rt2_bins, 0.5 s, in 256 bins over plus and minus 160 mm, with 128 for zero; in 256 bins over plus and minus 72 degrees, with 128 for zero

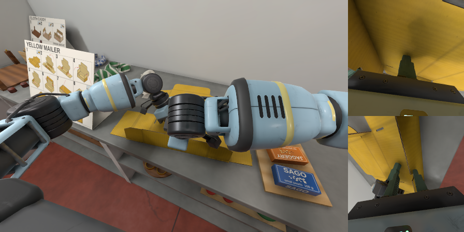R 489 82 865, 47 17 -87, -88 0 -48, 36. L 564 102 798, -13 -53 -84, 99 0 -15, 0. Base. Camera 219 22 1220, 68 19 -70, 27 -96 0

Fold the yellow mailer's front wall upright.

0 146 127 103 128 124 128 222 130 128 125 128 128 128 254 128 128 128
